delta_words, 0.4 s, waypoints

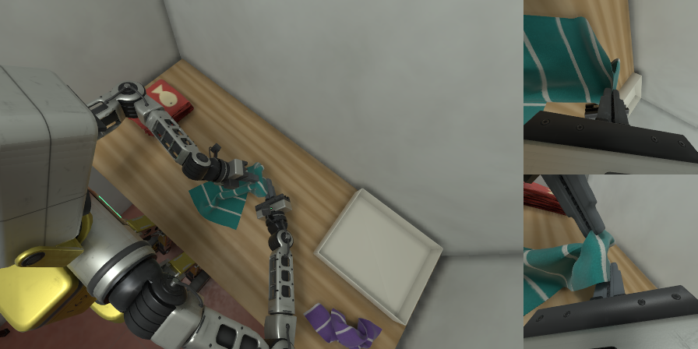R 80 781 257, -16 21 96, 76 -60 26, 2. L 30 727 253, 77 64 7, 64 -77 6, 2. Base. Camera 1653, 7 94 35, 100 -8 0

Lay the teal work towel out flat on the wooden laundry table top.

R right 9 up 9 away 1 tipaway 3 ccw 3 tipright 16 open 1 L right 0 open 1 B500500500
